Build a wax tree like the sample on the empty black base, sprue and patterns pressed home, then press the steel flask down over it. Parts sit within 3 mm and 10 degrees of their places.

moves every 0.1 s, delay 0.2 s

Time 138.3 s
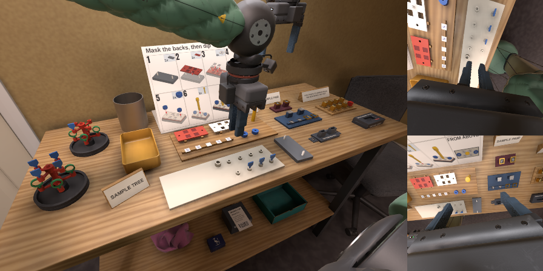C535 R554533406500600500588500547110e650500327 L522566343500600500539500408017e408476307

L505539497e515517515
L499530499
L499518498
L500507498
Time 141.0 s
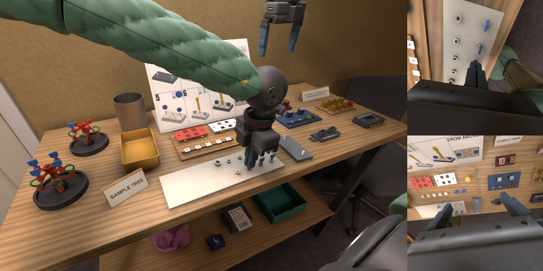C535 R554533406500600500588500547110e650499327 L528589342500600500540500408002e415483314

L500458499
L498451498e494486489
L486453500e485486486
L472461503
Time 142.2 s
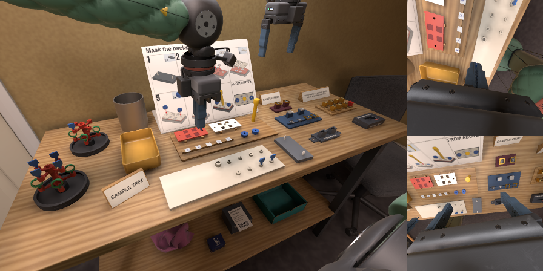C535 R554533406500600500588500547110e650500327 L489562348500600500540500408002e378478294

L448498508e466513483
L448498507e468513483
L448499508e469514483
L448499510e472514483
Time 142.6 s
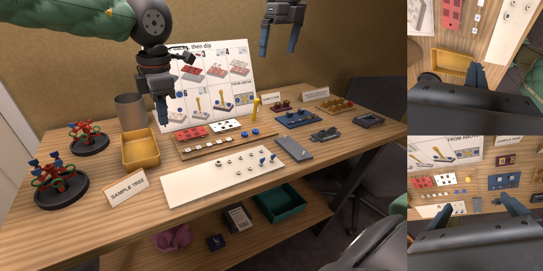C535 R554533406500600500588500547110e651500327 L466561352500600500540500408002e362482284

L448498512e474515484
L449498514501501500500e477515487
L451499517e481515490
L451499520e484515493
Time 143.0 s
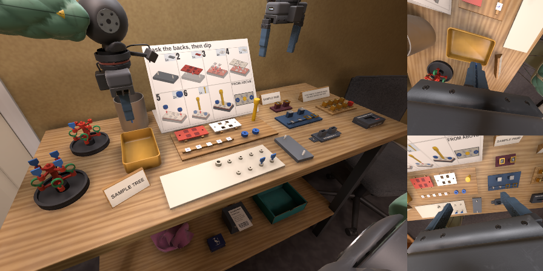C535 R554533406500600500588500547110e651500327 L444561358501600500539500408002e349487276

L453499522e488515497
L454498524e491514500
L454500525e492515502
L456504525e494516505
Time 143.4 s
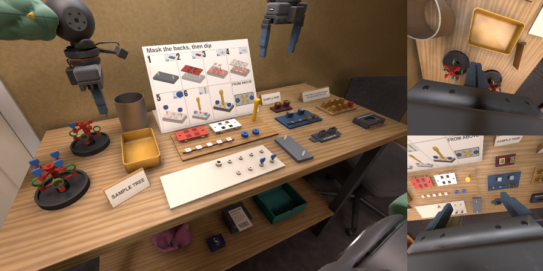C535 R555533406500600500588500547110e651500327 L423561368501600500539500408002e342493271

L462513522500500501500
L472520516
L485520508
L495514501
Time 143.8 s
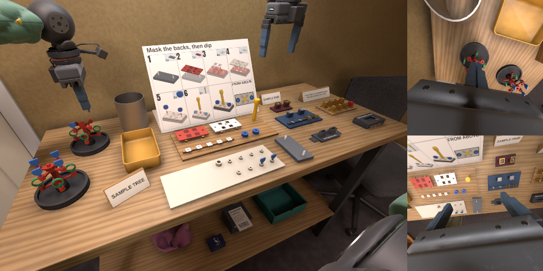C535 R555533406500600500588500547110e651500327 L408567378500600500539500408002e339499272

L499507499
hold
hold
L500499498
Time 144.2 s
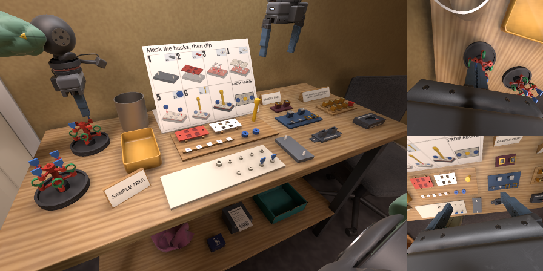C535 R555533406500600500588500547110e651501327 L406571379500600500539500408002e338501273

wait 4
L500500499
L499501500500499500500
L499502499
L500503499
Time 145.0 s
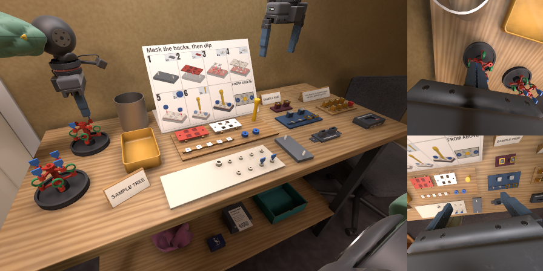C535 R555533406500600500588500547110e651500327 L406572379500600500540500408002e338502273

L500503499
L500503498
L500502498
hold
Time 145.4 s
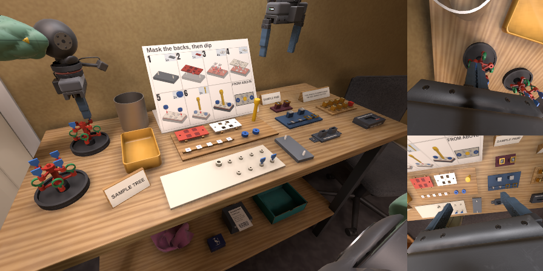C535 R555533406500600500588500547110e651500327 L406574379500600500540500408002e338502273

hold
L499501499
L499503499
L499504498
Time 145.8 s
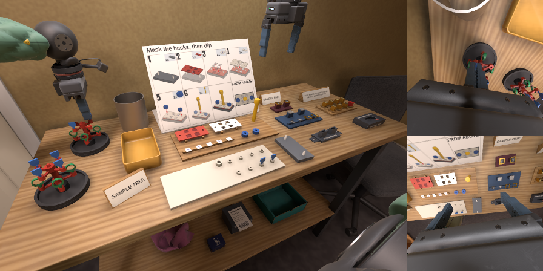C535 R555533406500600500588500547110e651500327 L406574379500600500540500408002e338503273

L500506498
L500506499e503502506
Le502504506
L500501498
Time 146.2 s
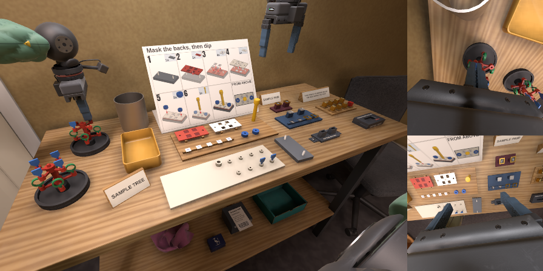C535 R555533406500600500588500547110e651501327 L406575380499600500540500408002e338503274

L499495498
L500492499
L500492499
L500495498
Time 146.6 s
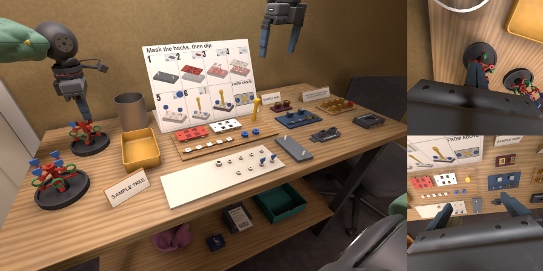C535 R555533406500600500588500547110e651500327 L406574379500600500540500408002e338502273

L500497498
hold
hold
L499502499
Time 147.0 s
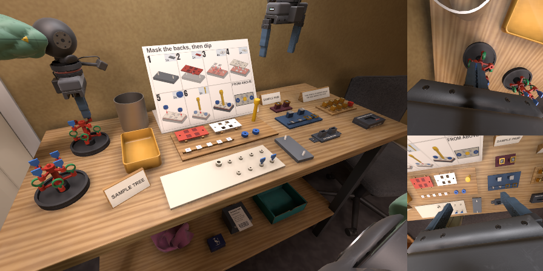C535 R555533406500600500588500547110e651501327 L406573379500600500540500408002e338502273

L500504499500500500512
hold
L500500498
hold
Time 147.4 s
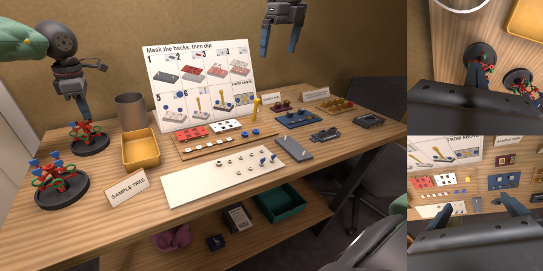C535 R555533406500600500588500547110e651501327 L406574379500600500540500408006e338503273

hold
hold
L499490499
L501480497e505493502
L512474489e506487499
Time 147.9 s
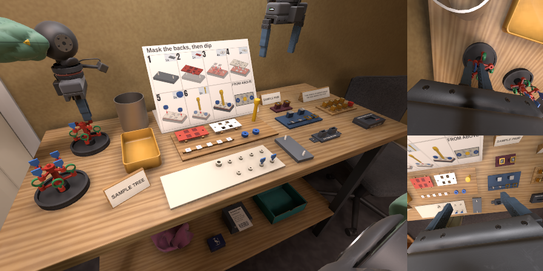C535 R555533406500600500588500547110e651501327 L406573379500600500540500408014e338502273

L525473479e507485498
L536482471e507488500
L542492469500500500503e508491504
L547497471e512491510
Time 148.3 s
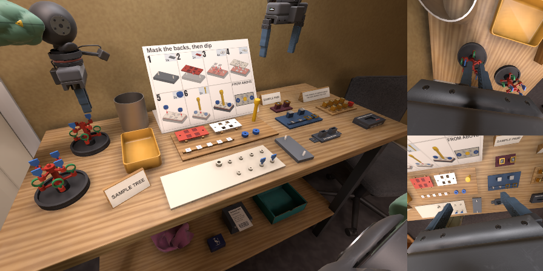C535 R555533406500600500588500547110e651501327 L416564372500600500540500408014e340495270

L550499476e517490515
L554500480e522491521
L553499484e525491524
L555498487e529491527
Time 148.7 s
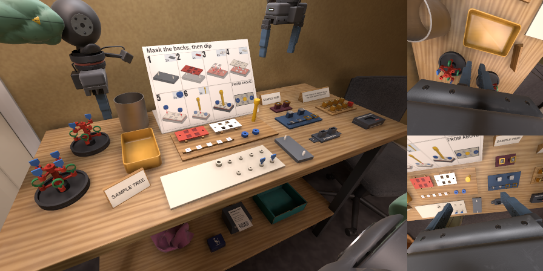C535 R555533406500600500588500547110e651500327 L437563361499600500540500408017e347490274

L555499489e532492529
L554499491e533494529
L555498491e536493529
L554499491e537494528
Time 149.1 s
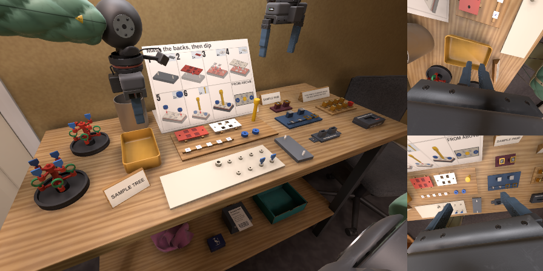C535 R554533406500600500588500547110e651500327 L461563357499600500540500408017e360484285

L555498491e539494528
L556498492e542495527
L554499492e542496525
L555499491500499499500e544498525
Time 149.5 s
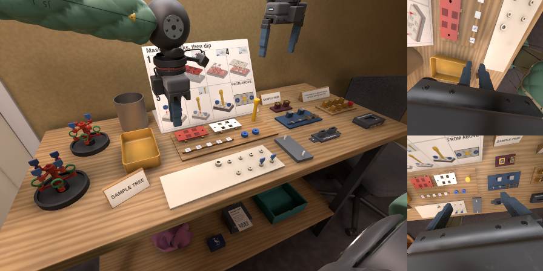C535 R554533406500600500588500547110e650500327 L485563353499600500540500408017e377480295

L555498491e545498524
L554499491e546499522
L555499491e548500521
L554500491e549501519
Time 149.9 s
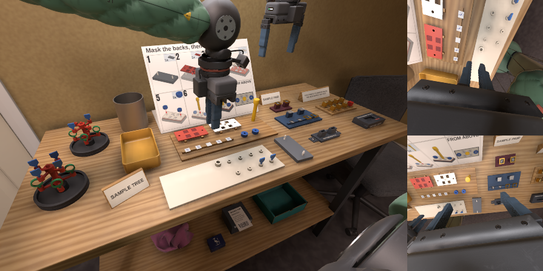C535 R554533406500600500588500547110e650500327 L509563350500600500541500409017e396477303

L553503492
L546516493
L538530493
L521539496
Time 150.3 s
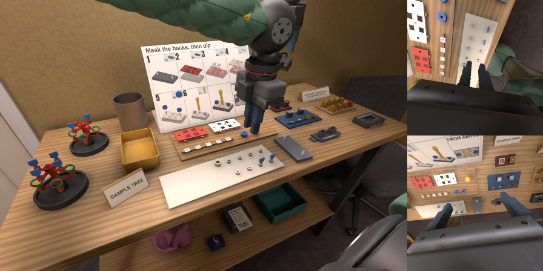C535 R554533406500600500588500547110e649500327 L531567347500600500541500409017e415477309

L506541498
L499533498
L499518498
L500507498
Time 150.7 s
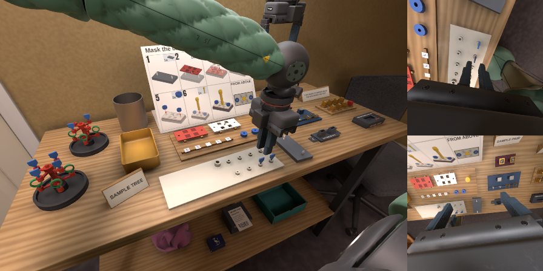C536 R553533406500600500588500547110e649499327 L537583346500600500541500409017e422483315

hold
L500499499
hold
hold
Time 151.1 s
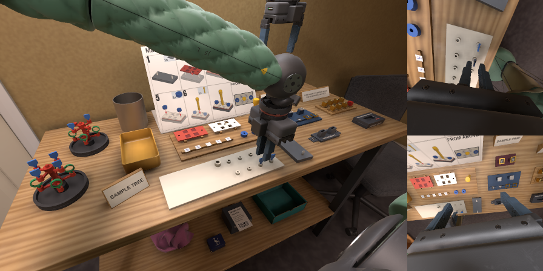C535 R554533406500600500588500547110e649499327 L537586346500600500541500409017e423484316

hold
hold
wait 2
L499503499
L498508499500501500500e505506505
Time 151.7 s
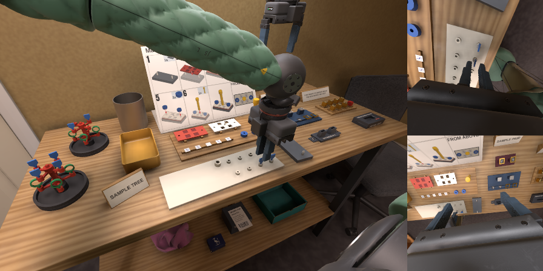C535 R554533406500600500588500547110e649499327 L537586346500600500541500409017e423484316

L498511498e506507505
L499510498e505509506
L500507499
hold
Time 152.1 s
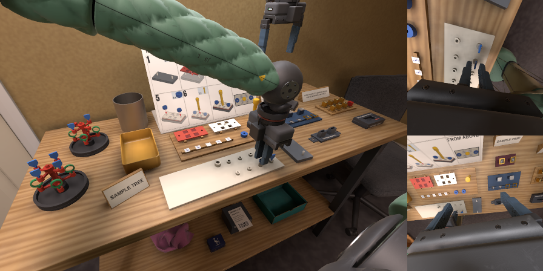C535 R554533406500600500588500547110e649499327 L537590346500600500540500408017e424486317

hold
L499498498501500500483
hold
hold
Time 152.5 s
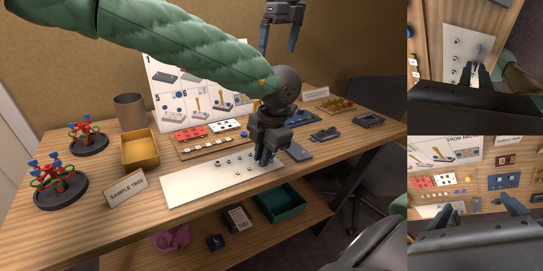C535 R554533406500600500588500547110e649499327 L537591346500600500540500408017e424486317

L500499499
hold
hold
hold
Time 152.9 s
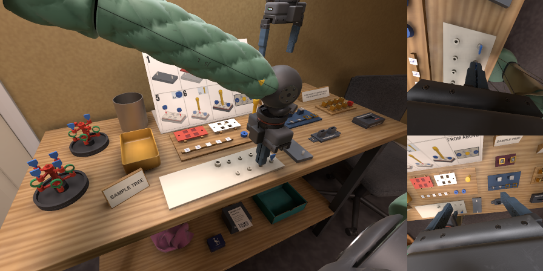C535 R554533406500600500588500547110e649499327 L537591346500600500540500408002e424486317

hold
L500495499
L500489499
L499478499
L499468499
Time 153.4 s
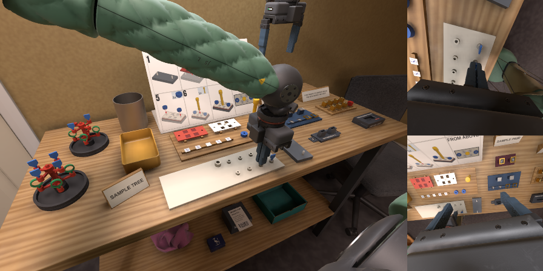C535 R554533406500600500588500547110e649499327 L537589346500600500540500408002e423485316

L500457498
L497450498
L484453498
L469461499e473490487
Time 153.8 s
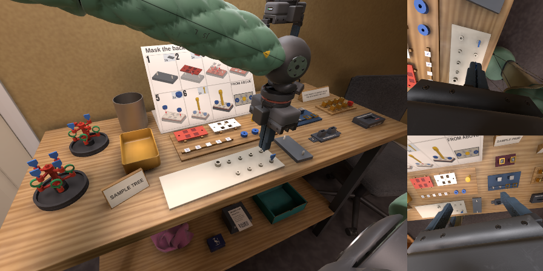C535 R554533406500600500588500547110e650499327 L537575346500600501540500408002e421481313

L456477499e464495487
L448489499e458501488
L446497499e456506488
L447499499e458507487
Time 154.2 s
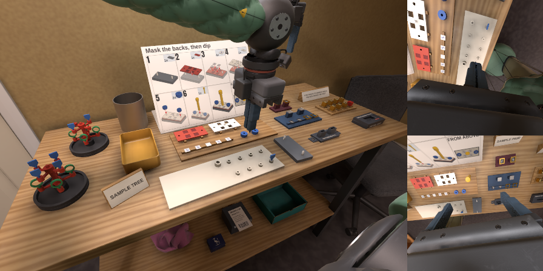C535 R554533406500600500588500547110e649499327 L522562346500600501540500408002e408475306

L447499499e458508486
L446498499e458509485
L445499500e458510483
L445499502e461511482
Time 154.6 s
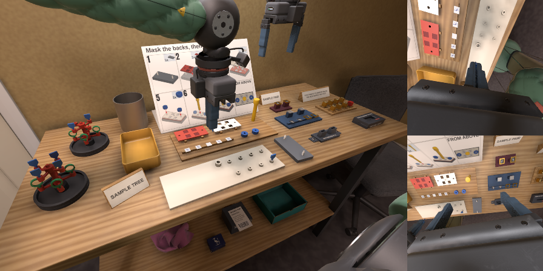C535 R554533406500600500588500547110e650500327 L496562346500600500540500408002e383477296

L447498505e464513483
L448498507e466514483
L447498509e467514483
L448499511e470515484
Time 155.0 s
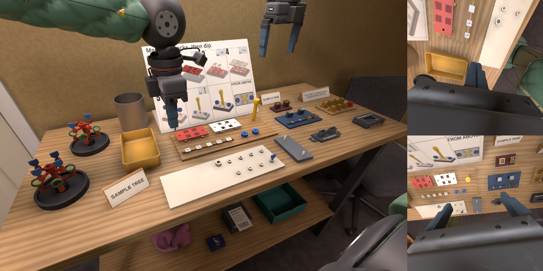C535 R554533406500600500588500547110e650500327 L472561349500600500540500408002e365481286

L447499513e472515485
L448499515e475516486
L448498516e478515487
L448499517e480516489
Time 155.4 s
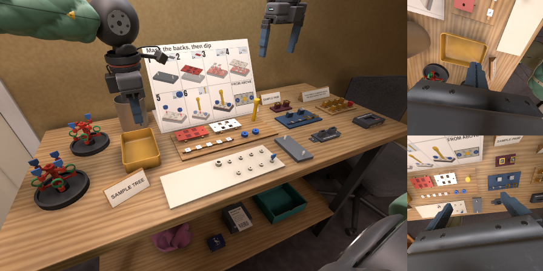C535 R554533406500600500588500547110e651500327 L450562355500600500540500408002e352487278

L449498517e482515490
L449498518e484515491
L448499518e485515492
L448499517e487514494
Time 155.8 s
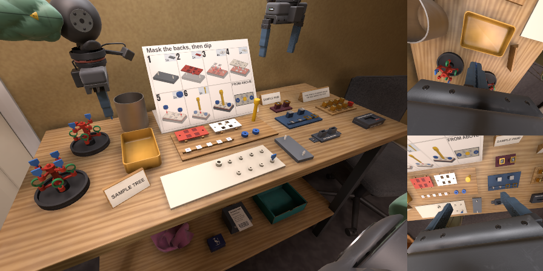C535 R555533406500600500588500547110e651500327 L431561362500600500540500408002e344491272

L448500517e488514495
L451503516e490515497
L459512514e492517501
L468519511e494517505
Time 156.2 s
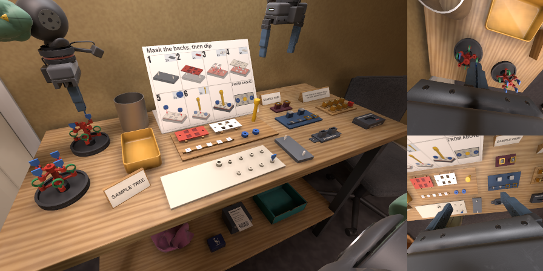C535 R555533406500600500588500547110e651501327 L406562372501600500540500408002e336498266

L482519505
L494515501
L500508498
hold
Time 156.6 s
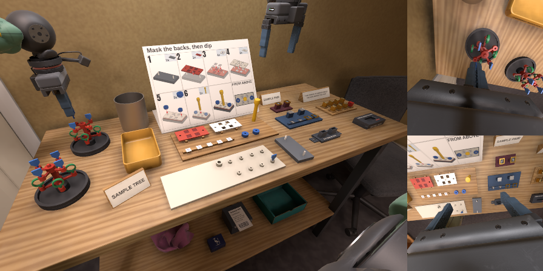C535 R555533406500600500588500547110e652501327 L397571375500600500540500408002e334503266

hold
hold
hold
hold
hold
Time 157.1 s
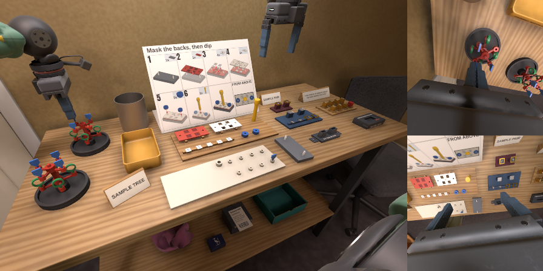C535 R555533406500600500588500547110e651501327 L397571375500600500540500408002e333503266

L499500499
L499501499
L499502499
L500503499
L500504499
L500503499
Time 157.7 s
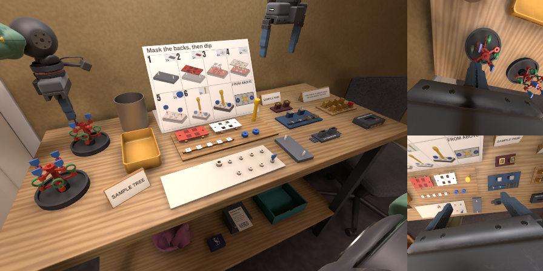C535 R555533406500600500588500547110e651501327 L397573375500600500540500408002e333504266

L499501498
hold
L500499499
hold
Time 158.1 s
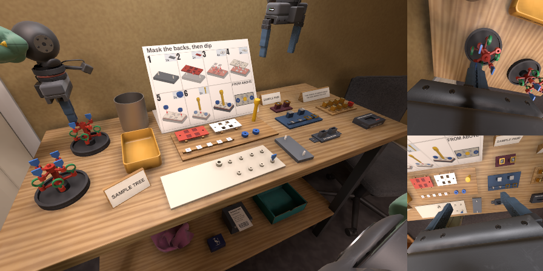C535 R555533406500600500588500547110e651501327 L397574375500600500540500408002e333504266

hold
hold
L499501498
L499503498
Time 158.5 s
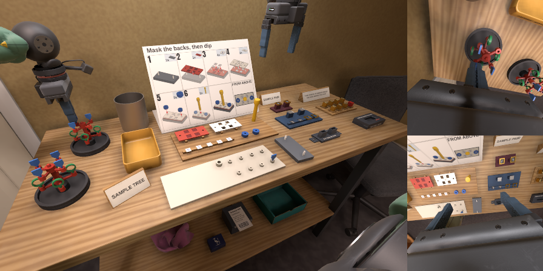C535 R555533406500600500588500547110e651501327 L397574375500600500540500408002e333505266

L500505498
L500506499
L500507499
L500506498
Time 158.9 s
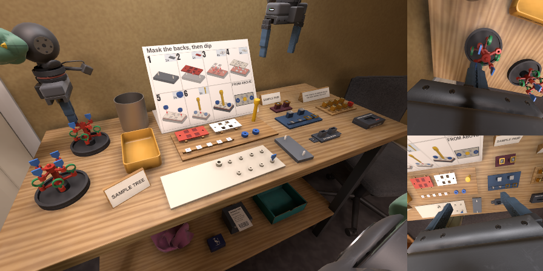C535 R555533406500600500588500547110e651501327 L397575375500600501540501408002e333505266

L500501498
L500495498
L499493498
L500492498
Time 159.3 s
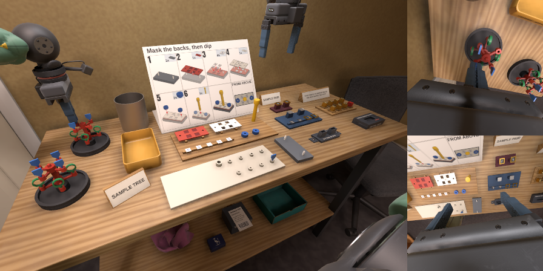C535 R555533406500600500588500547110e651501327 L397575375500600500540500408002e333505267

L500495498
hold
hold
hold
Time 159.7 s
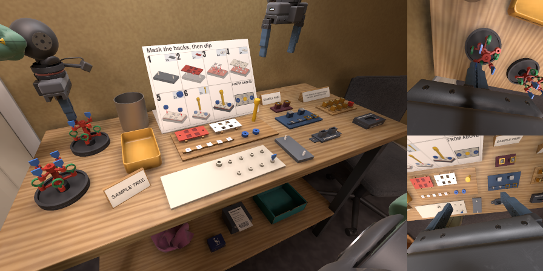C535 R555533406500600500588500547110e651501327 L397573375500600500540500408002e333504266

L499502499
L500504499500500500512
L500503498
hold
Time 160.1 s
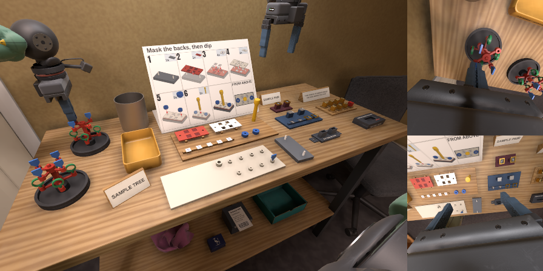C535 R555533406500600500588500547110e651501327 L397574375500600500540500408006e333505266

hold
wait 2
L499491499e505496505
L502482498
L513474494
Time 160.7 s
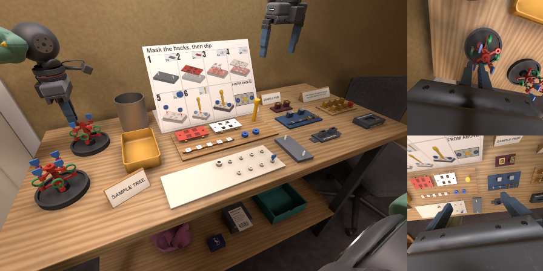C535 R555533406500600500588500547110e651501327 L397574375500600500540500408014e333504266

L525473489
L537481485
L546491482500500500503e514489513
L550497481e516489516
